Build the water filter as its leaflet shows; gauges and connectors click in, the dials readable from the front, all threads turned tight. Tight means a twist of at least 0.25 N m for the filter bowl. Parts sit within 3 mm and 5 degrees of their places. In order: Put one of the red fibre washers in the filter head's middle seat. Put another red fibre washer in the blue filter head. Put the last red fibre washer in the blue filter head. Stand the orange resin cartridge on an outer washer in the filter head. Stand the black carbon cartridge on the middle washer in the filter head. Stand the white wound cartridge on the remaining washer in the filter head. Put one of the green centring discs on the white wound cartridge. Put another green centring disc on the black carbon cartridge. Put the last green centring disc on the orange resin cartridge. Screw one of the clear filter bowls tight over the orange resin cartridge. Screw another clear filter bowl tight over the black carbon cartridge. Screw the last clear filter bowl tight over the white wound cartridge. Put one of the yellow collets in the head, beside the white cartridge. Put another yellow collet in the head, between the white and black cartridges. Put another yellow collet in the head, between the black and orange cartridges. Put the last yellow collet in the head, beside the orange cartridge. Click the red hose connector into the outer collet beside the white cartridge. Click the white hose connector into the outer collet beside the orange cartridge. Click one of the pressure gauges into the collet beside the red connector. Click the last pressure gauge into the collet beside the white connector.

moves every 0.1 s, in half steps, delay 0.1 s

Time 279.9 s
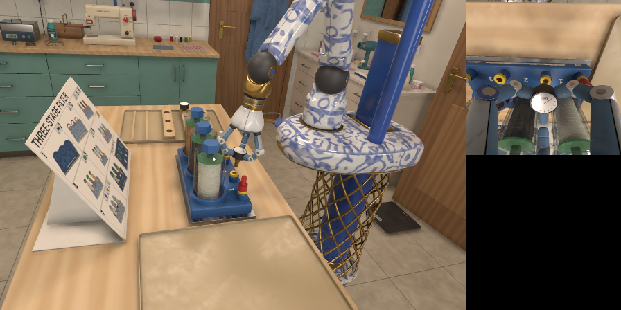C528 R511605444487599497478494403034t500476632i523513632m478512631e565486484

hold
hold
R500500500
hold
R503504501499504498500
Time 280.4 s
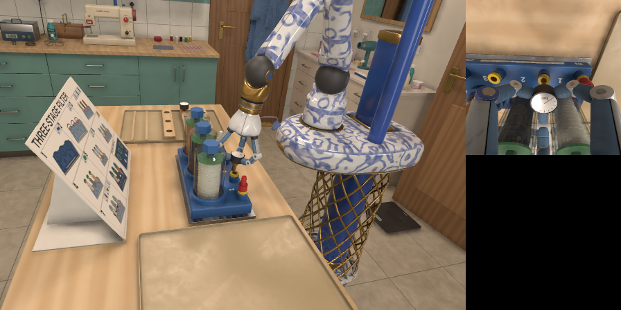C528 R510606444486599496478493403034t500476632i523513632m478512631e564487483

R504506503499508498500
R504508503
R503508501500504500500
R503504501t500511494i486491492m513491492
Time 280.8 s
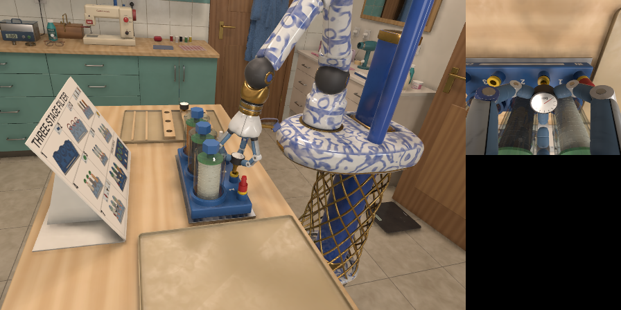C528 R511607444487599496474493404034t500476632i523513632m478512631e564487482

R503500501t500508495i489493494m510493494
R498500501501500493500
R493504499504500486500
R492506498504498482500
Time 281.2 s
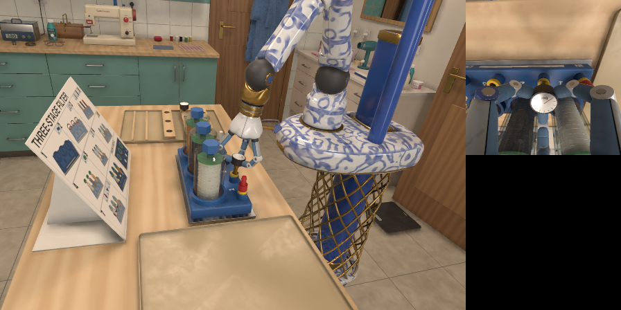C528 R511608444490599497473495404034t500476632i523512632m478512631e562488482

R492504498504498482500
R496502500503500489500
hold
hold
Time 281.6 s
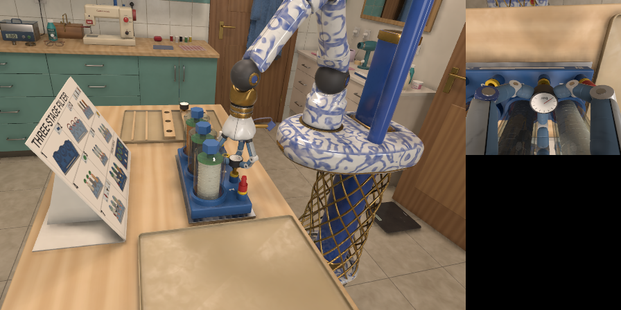C528 R510609444500600500473500404034t500476632i523512632m478512631e558491480

hold
hold
hold
hold
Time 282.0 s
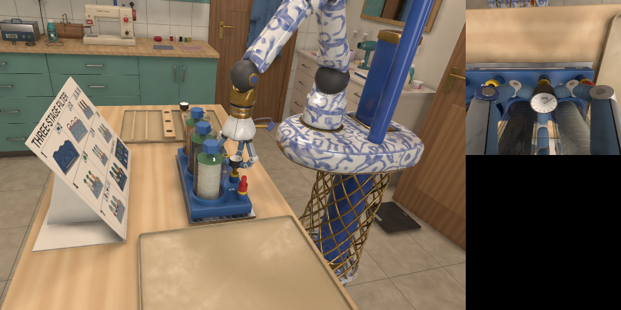C528 R510609444500600500473500404034t500476632i523512632m478512631e558491480

R500508500
R500516500
R500520500
R500520500
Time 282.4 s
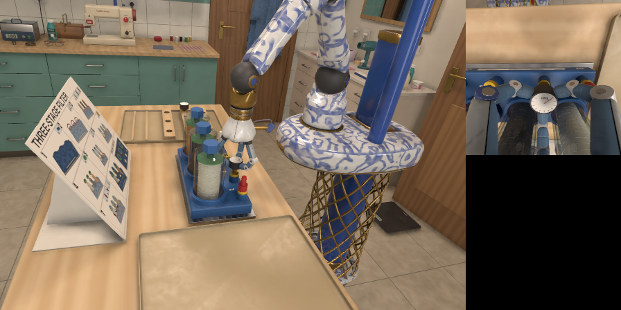C528 R510611444500600500473500404034t500476632i523512632m478512631e557492479

R500518500
R500516500
R500516500t500510496i488492494m511492494
R500512500t500511495i485492492m515493492
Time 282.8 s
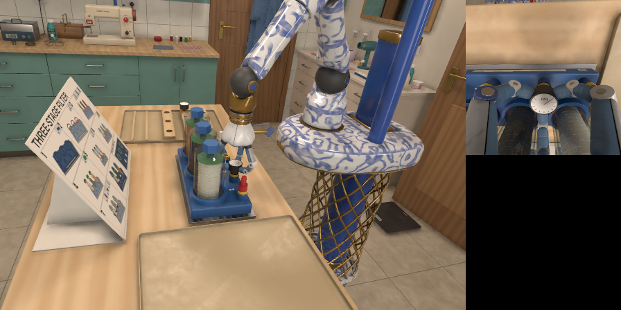C528 R510613444500600500473500404034t500475631i523512630m478511630e556493478

R501502502t500512494i484491491m516492491
R499492503
R501490502t500512494
R500492500i483491490m516491490
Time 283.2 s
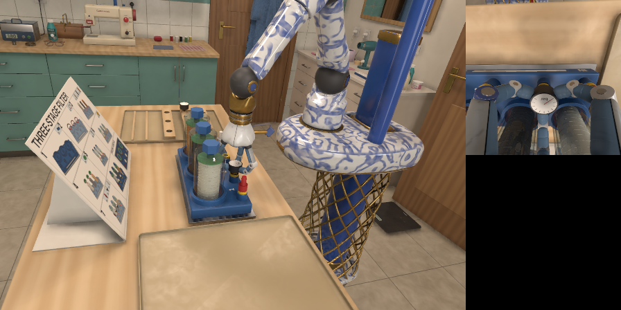C528 R510613444500600500473500404034t500476632i523512631m478512631e556492479

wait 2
Rt500506497i491495496m509495496
R500492500t500500499i499500500m501500500
R500490500t500499500i501500500m499501500
R501488502t500499499i501501499m499501499
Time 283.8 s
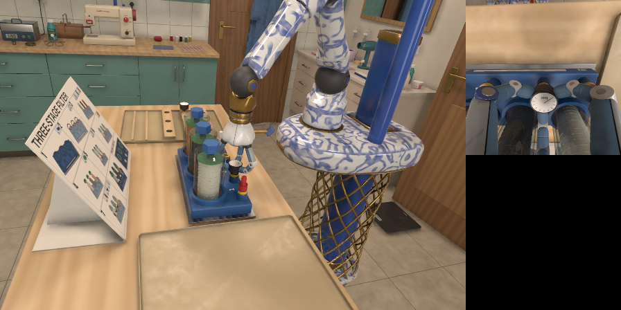C528 R510612444500600500473500404036t500475633i523513633m477512632e556492479

R501474502t500498499i501501499m499501499
R505460504t500498499i502501499m498501499
R520458521t500495500i503502501m497502500
R537464544i502501501
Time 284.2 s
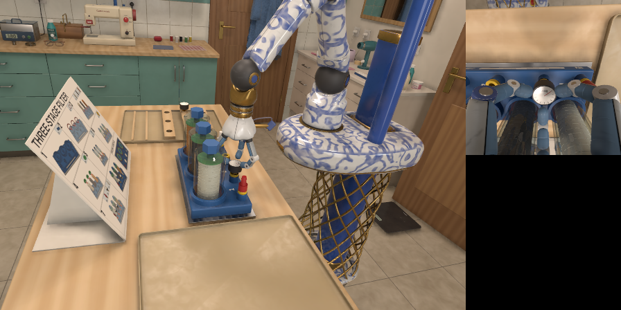C528 R511606444500600500473500404040t500472632i525514632m476513631e560488484

R533478573t500497501i501501501m498502501
R515492596
R493500610501502497500m499501501
R477500617
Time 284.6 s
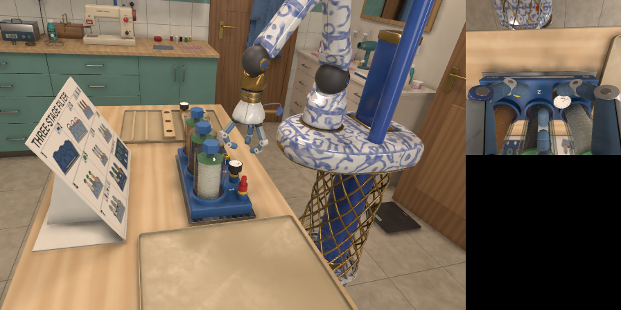C528 R516602461500600499473499404046t500469632i527515633m473515632e565482495

R469498619502502499500
R465498621
R462500618502502499500
R456502617e478502519
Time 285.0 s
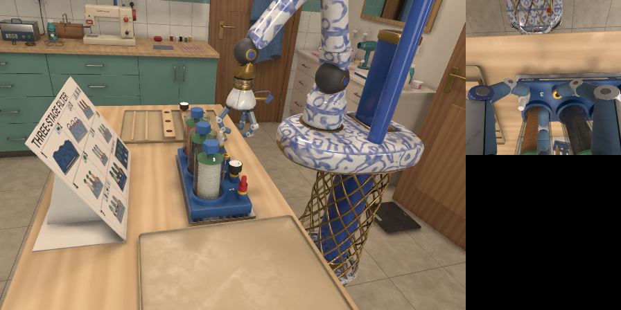C528 R509602487500600499472499404046t500469633i527515633m473516633e563480504

R446504611503502501500
R437506607503504501500
R433510604
R432512605
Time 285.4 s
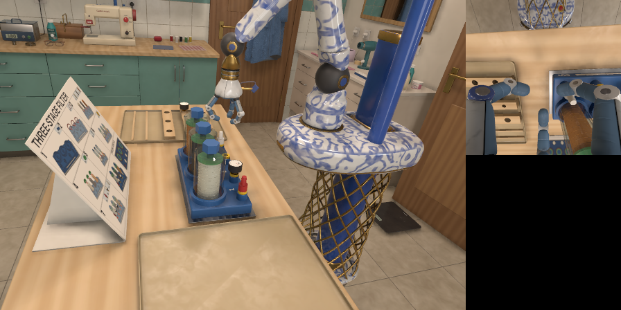C528 R498603510501600499470499405046t500469633i527515633m473516633e554483508

R432512605501502502500
R433512604
R432512605501502502500
R432510602503504501500
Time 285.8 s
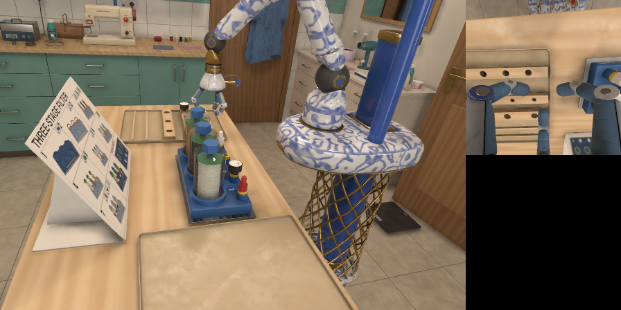C528 R484605533501600499469499405046t500469633i527515633m473516633e540490515

R432510605
R432512605e441552543
R432512605e441558547
R432512605501502502500e447562553
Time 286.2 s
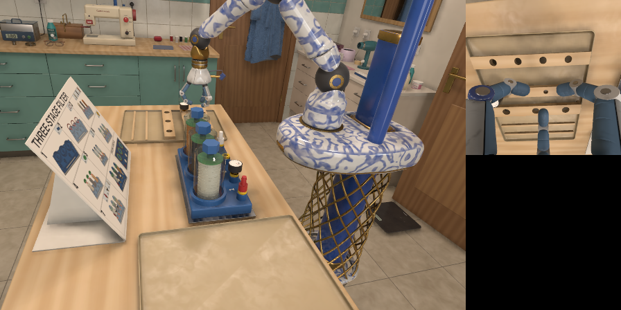C528 R469608555501600500468500405046t500469633i527515633m473516633e527502525

R435514599e452566558
R441516589e459568554
R458524561
R478530535
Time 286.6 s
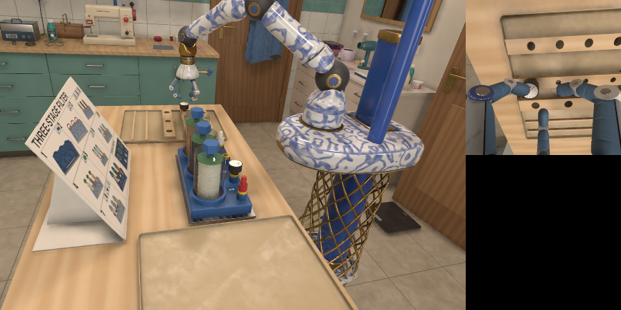C528 R457611575501600499467500406046t500469633i527515633m473516633e518516536

R491520512
hold
R499500498
R499500498501500502500
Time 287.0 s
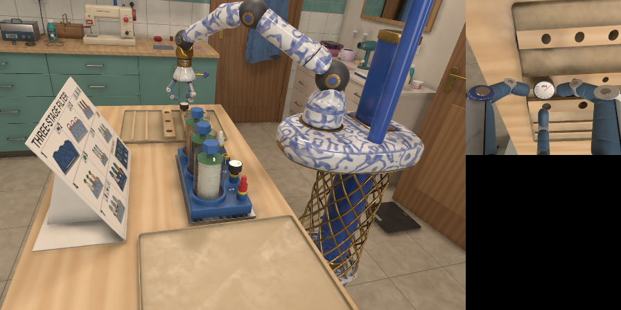C528 R455615578501600500467500406046t500469633i527515633m473516633e517518538

hold
hold
R500516500
R499534498
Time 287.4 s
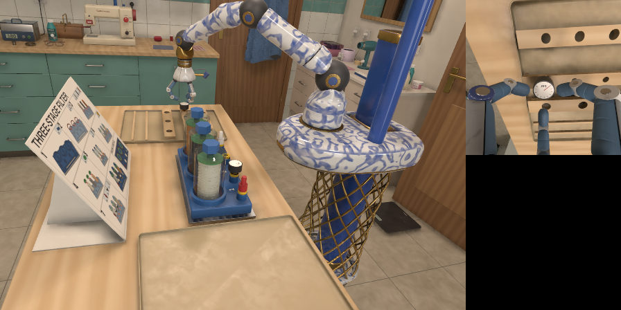C528 R455615578500600500467500406046t500469633i527515633m473516633e517518538

R499540498
R499532498
R500516500
hold
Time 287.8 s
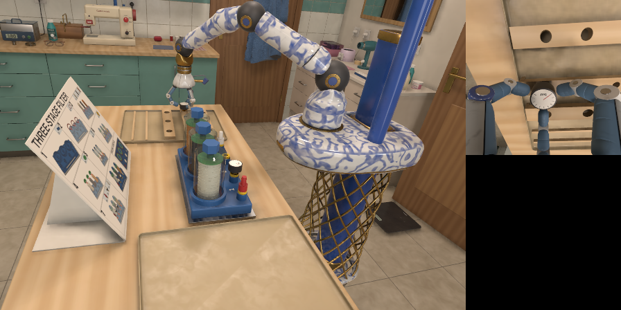C528 R455622578500600500467500406046t500469633i527515633m473516633e515522538

R500500500
hold
Rt500502500i498499500m502499500
Rt500507500i496498500m504497500
Rt500509500i496498500
Rt500506500i496498500m504498500
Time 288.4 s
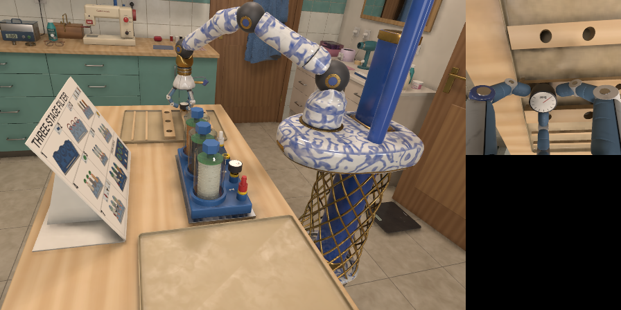C528 R455623578500600500467500406040t500473633i524514633m475514633e515522538

Rt500499500i500499500m504498500
R500500500t500501499i497498499m503499499
Rt500507496i490494494m509495494
Rt500512493i484491489m514492490
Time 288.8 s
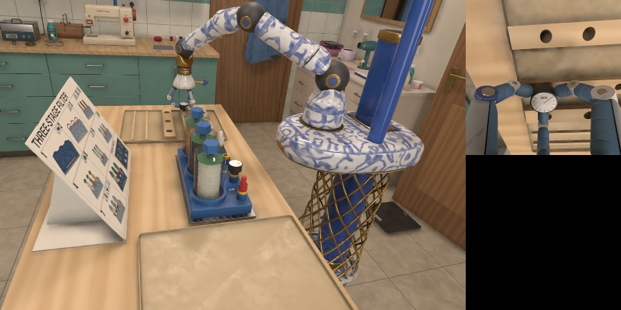C528 R455623578500600500467500406036t500474633i524513633m478513633e515522538

R500496500t500509495i487493492m511493493
R500480500
R501464497i488493494
R507452487
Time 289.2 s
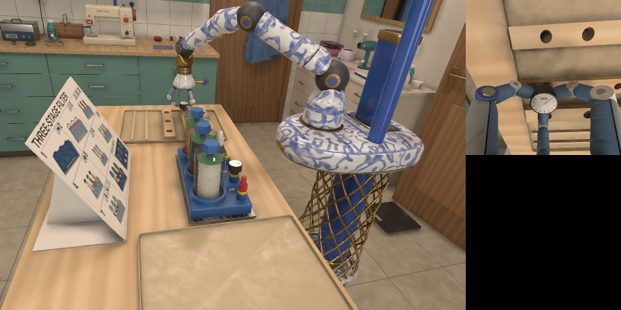C528 R455620578500600500467500406034t500476632i522513632m478512631e516520538

R517448473
R537458442
R552472411i487493493m512493494
R561480394498500501500t500510495i486491492m514492493e551428434
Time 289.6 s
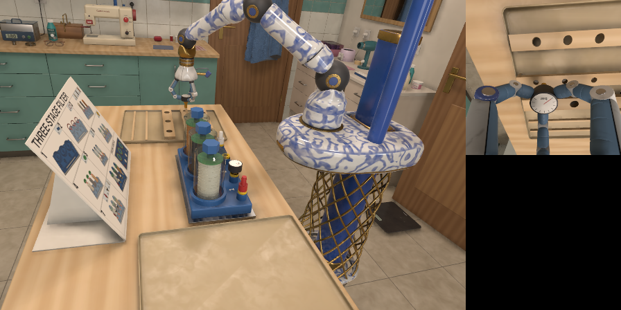C528 R460611569499600500467500406034t500476632i522513632m478512631e523507530

R565482388497498504500t500512494i484490490m515491491
R566482387t500512493m516491490
R566482387499498503500
R566482387497498504500
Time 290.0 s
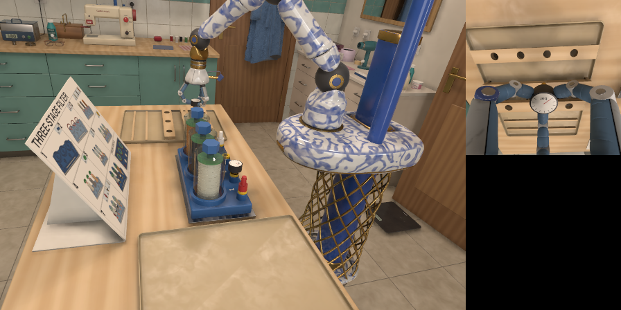C528 R473607545496600500468499405034t500476632i522513632m478512632e537493517

R567482389497498504500
R567482389497498504500
R566482390497498504500
R566482390497498504500
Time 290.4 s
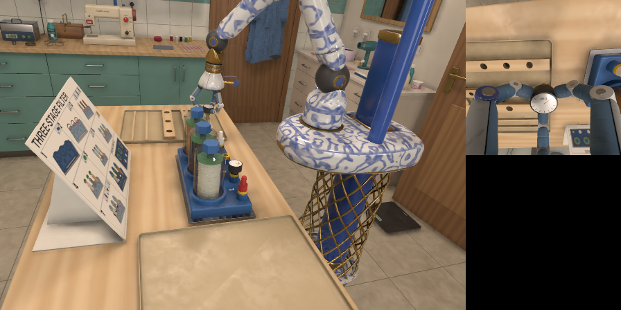C528 R487603521492600499469496405034t500476632i522513632m478512632e553483510

R566484390497498504500
R565484388497498504500
R563488389
R563496389496500502500
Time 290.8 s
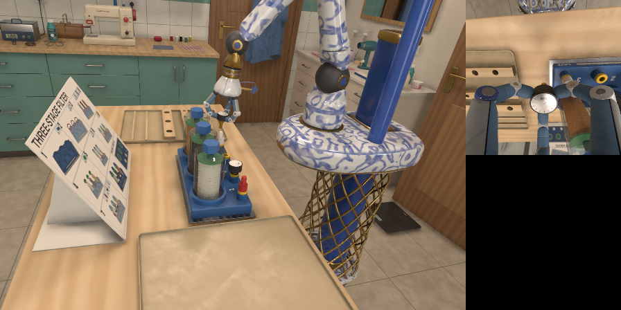C528 R501599497488599498470494405034t500476632i522513632m478512632e566479507

R553506392497500504500
R519512401e498510458
R482516416e472520444
R469524442e464522449
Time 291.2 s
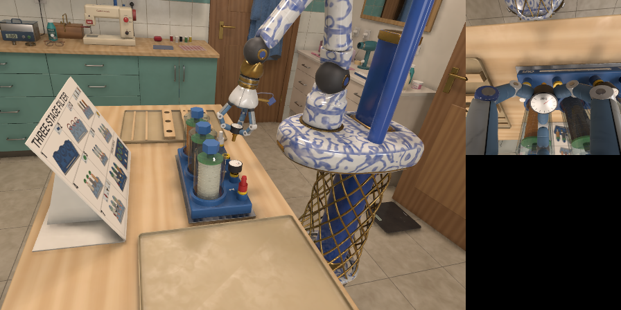C528 R508601475486599497470493405034t500476632i522513632m478512632e567480499

R475530466497498499500
R489520488
R496506497
hold
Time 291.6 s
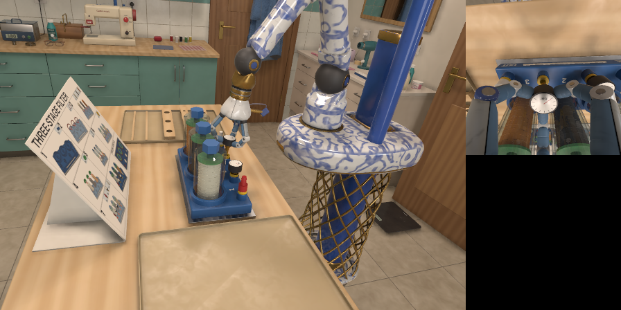C528 R504606469487599497471493405034t500476632i522513632m478512632e562483494

hold
R498500501
R499504503501502502500
R499508503
R501510502501504502500
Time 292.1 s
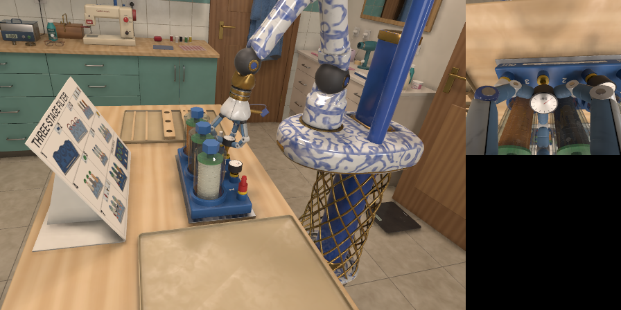C528 R504607469486599497470493405034t500476632i522513632m478512632e562483494

R503506501
R504502503502500499500t500509495i488492493m511493493
R498502501502500492500i489492494m510493494
R493504499503500485500
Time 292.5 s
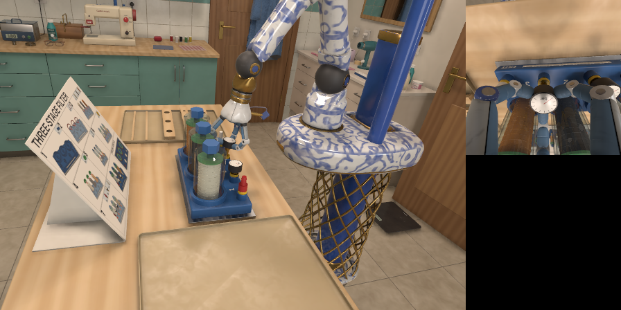C528 R504608469487599498469494405034t500476632i522513632m478512632e561484493

R492506498504500482500
R492504498505500484500
R496502500503500489500
hold
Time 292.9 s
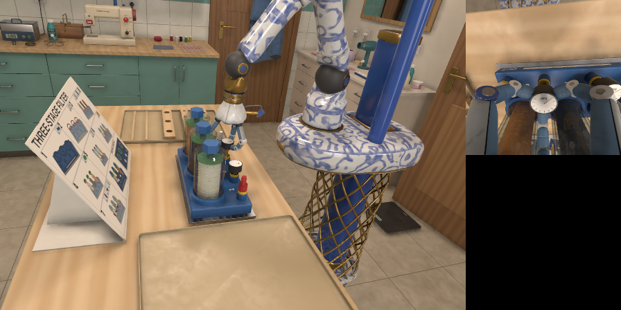C528 R503609469498600501469500405034t500476632i522512632m478512632e556487491

hold
hold
hold
R500508500
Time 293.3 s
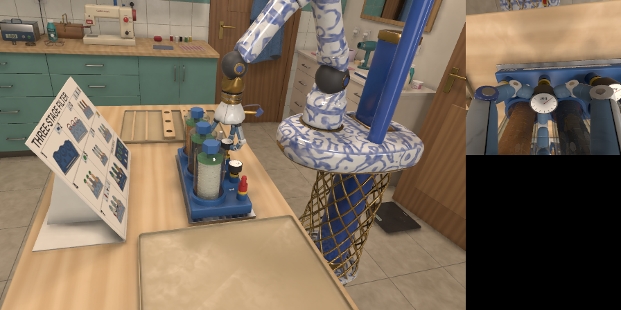C528 R503609469499600501469501405034t500476632i522512632m478512632e555487491

R500516500
R500520500
R500520500
R500518500
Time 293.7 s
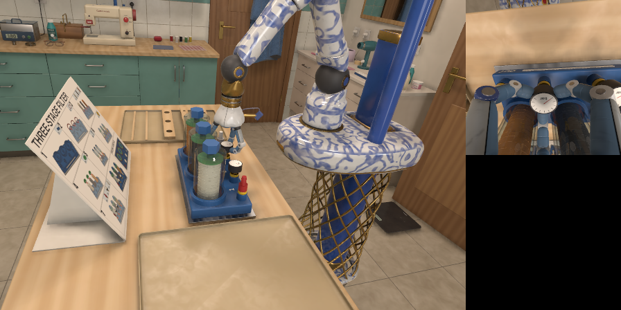C528 R503613469499600501469501405034t500476632i523512632m478512632e553489489

R500516500i488492493m511492494
R500516500t500511495i486491493m512491493
R500512500t500512495i484491491m516492491
R501502502t500512494i483491490
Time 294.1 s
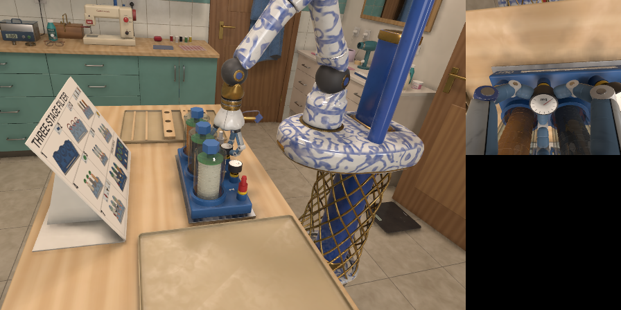C528 R503614469499600501469500405034t500475631i523512631m478512631e553489489

R501492502
R501492502m517491490
hold
hold
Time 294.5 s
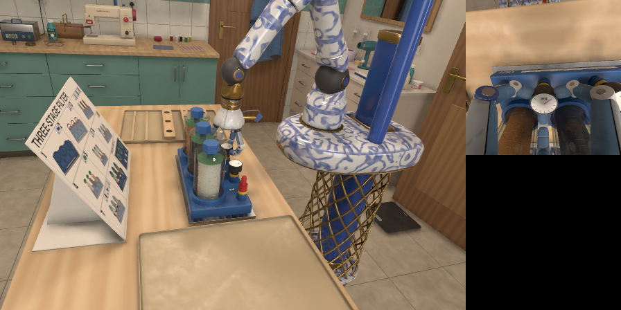C528 R503613469499600501469501405034t500476632i522513631m478512632e553489489

R500492500t500506497i491495495m509495495
Rt500500499i499500500m501500500
R500490500t500499500i501500500m499500500
R500488500t500498500i501501500m499501500
R501474502t500498499i501501499m499501499
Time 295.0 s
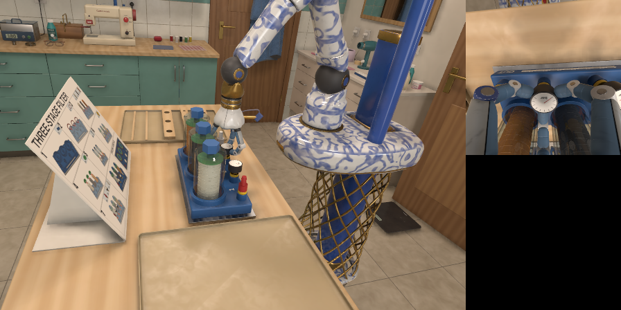C528 R503612469499600501469501405037t500474632i524514633m477513633e554488490

R505458502t500498499i502501499m498501499
R531442506t500497499i503502500m497502499
R559438509t500496500i502501500m497502500
R584442512499500498500t500497501
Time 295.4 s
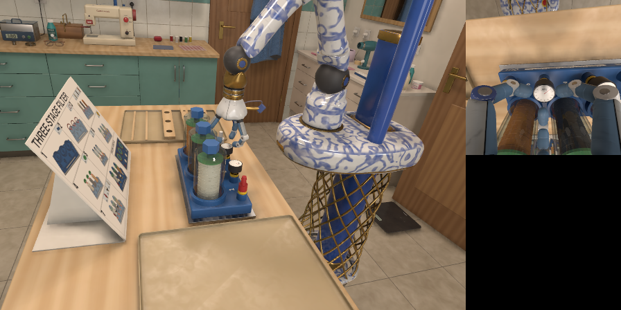C528 R507602470499600501469500405042t500471631i526515632m475514632e564482496

R592454514m499501501
R576466511t500499501i501500501
R552478508
R527490504
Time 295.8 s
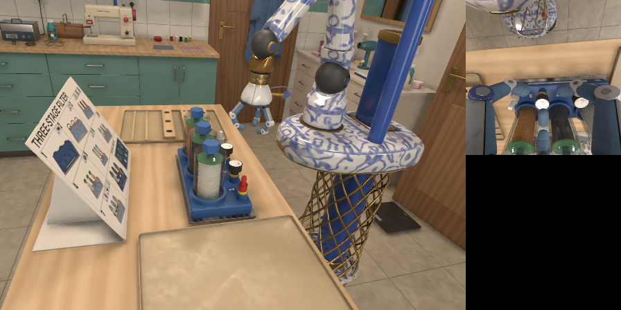C528 R524593472499600500469499405046t500469632i527515632m473516632e577477508

hold
hold
hold
hold
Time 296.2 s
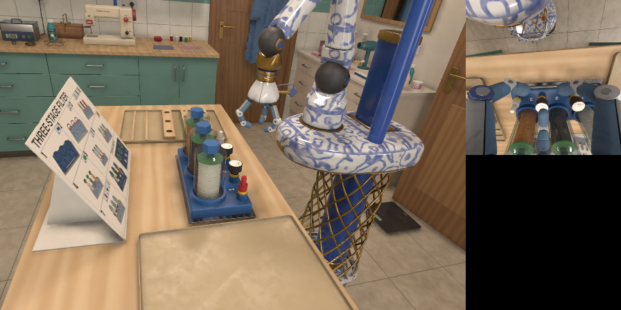C528 R526592472500600500469500405046t500469632i527515633m473516632e577477509

hold
hold
hold
hold
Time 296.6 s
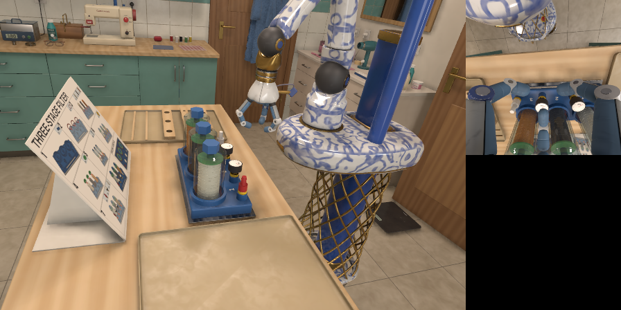C528 R526592472500600500469500405046t500469632i527515633m473516632e577477508

hold
hold
hold
hold
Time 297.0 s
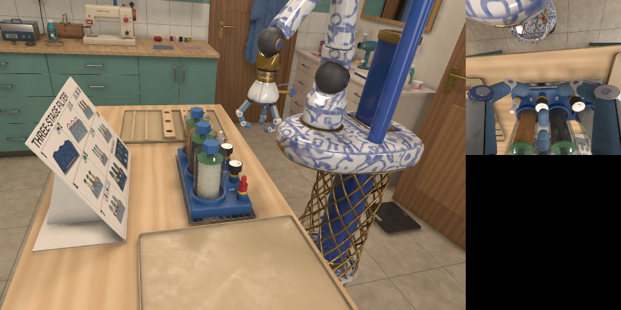C528 R526592472500600500469500405046t500469632i527515633m473516632e577477508

done
